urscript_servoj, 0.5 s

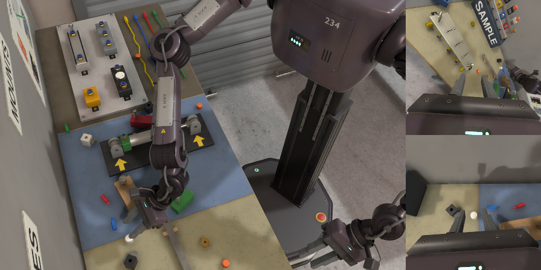R joints 61 19 -92 60 -32 -52 -51, 673 -141 80, 63 -26 -73, -37 -93 1, 38. L joints -35 69 8 119 -29 -7 -63, 454 284 183, 60 -42 -68, 20 -74 64, 37. Torso joints 905. Base. Camera 893 322 1189, -43 -39 -81, -67 74 1
servoj([1.0604, 0.3294, -1.6050, 1.0495, -0.5596, -0.9027, -0.8899]) # right
rq_move(167) # right
servoj([-0.6024, 1.2009, 0.1427, 2.0683, -0.5026, -0.1184, -1.0944]) # left
rq_move(170) # left
set_torso([0.905])
set_base([0.000, 0.000, 0.0000])

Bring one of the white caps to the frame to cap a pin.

servoj([1.0418, 0.2821, -1.6495, 0.9483, -0.4833, -0.8488, -0.9202]) # right
servoj([-0.6015, 1.2011, 0.1436, 2.0677, -0.5036, -0.1175, -1.0958]) # left
set_base([0.000, 0.000, 0.0002])
